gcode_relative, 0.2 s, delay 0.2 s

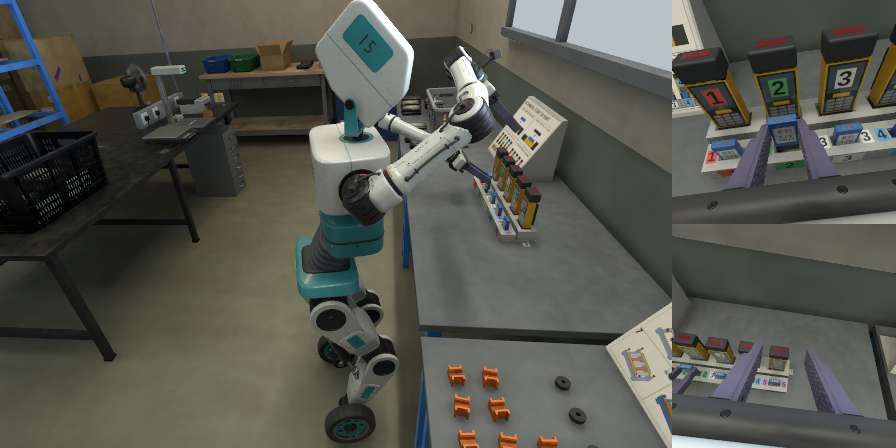R 551 5 1230, 68 -16 -71, -23 -97 0, 59. L 648 274 918, 80 -19 -57, -23 -97 0, 37. Base. Camera -91 -1031 1595, 7 85 -53, 99 -12 -6

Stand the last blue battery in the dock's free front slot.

T2 G91 G1 X0.1 Y-0.1 Z-11.5 A-0.3 B-0.4 C0.0 S0.0
